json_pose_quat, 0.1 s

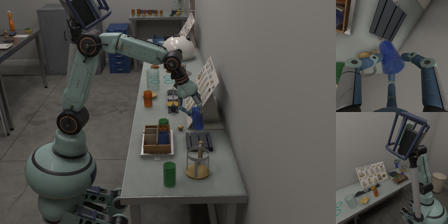R 530 -102 211, 40 -5 -92, 91 -9 40, 48, tips 0 -32 145, 28 16 146, -28 15 146. Base. Camera 291 -1430 878, 8 89 -45, 100 -9 -1
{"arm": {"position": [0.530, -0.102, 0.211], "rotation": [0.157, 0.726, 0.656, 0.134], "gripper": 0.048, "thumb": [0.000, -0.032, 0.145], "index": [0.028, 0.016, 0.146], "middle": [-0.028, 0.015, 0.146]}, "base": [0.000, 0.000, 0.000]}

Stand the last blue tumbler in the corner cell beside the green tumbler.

{"arm": {"position": [0.485, -0.071, 0.212], "rotation": [0.146, 0.710, 0.677, 0.131], "gripper": 0.033, "thumb": [0.000, -0.027, 0.144], "index": [0.017, 0.011, 0.143], "middle": [-0.018, 0.012, 0.143]}}
